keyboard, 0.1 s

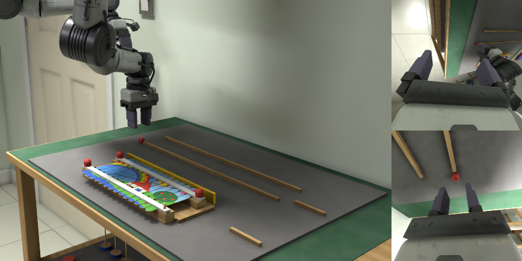R -162 422 1462, 0 100 0, -76 0 -66, 36. L -250 256 1705, 26 92 -30, 58 -40 -71, 94. Base. Camera 492, 0 29 96, 100 -1 0

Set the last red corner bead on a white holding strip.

R> f2
